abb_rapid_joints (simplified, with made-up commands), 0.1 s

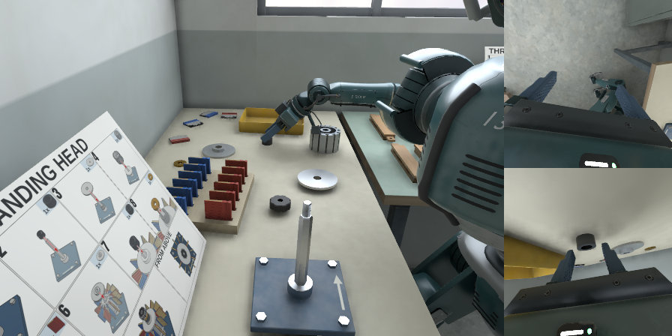R joints 111 132 -112 117 -114 47 13, 295 -612 31, 65 -27 -71, 38 93 0, 50. L joints 140 25 66 116 50 70 94, -3 561 175, -1 0 -100, 84 -54 -1, 110. Torso joints 281. Base. Camera 472 428 449, -11 -88 -45, -99 12 0
T_ROB_R: MoveAbsJ [110.9,132.0,-112.0,116.7,-114.3,47.1,13.0], v10, fine, tool0;
T_ROB_R: g_MoveTo 50.5;
T_ROB_L: MoveAbsJ [139.9,25.0,66.2,115.7,49.6,70.0,94.1], v10, fine, tool0;
T_ROB_L: g_MoveTo 110.0;
Set_torso [281.3];
Set_base [0.0,0.0,0.0];

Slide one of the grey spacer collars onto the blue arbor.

T_ROB_R: MoveAbsJ [111.1,132.2,-114.3,116.2,-116.1,45.2,13.7], v100, fine, tool0;
Set_base [-0.1,0.0,0.0];
